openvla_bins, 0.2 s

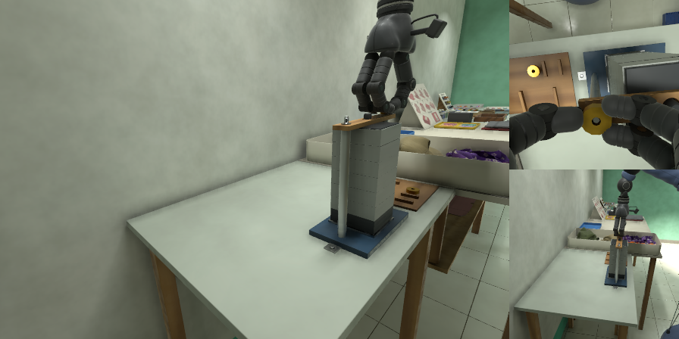R 270 -117 528, 6 96 29, -84 20 -50, 16, tips 0 -21 157, 15 16 158, -15 19 159. Camera 286, -6 -95 -29

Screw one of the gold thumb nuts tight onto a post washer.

128 128 128 132 198 149 1 128 128 128 128 128 128 128 128 128
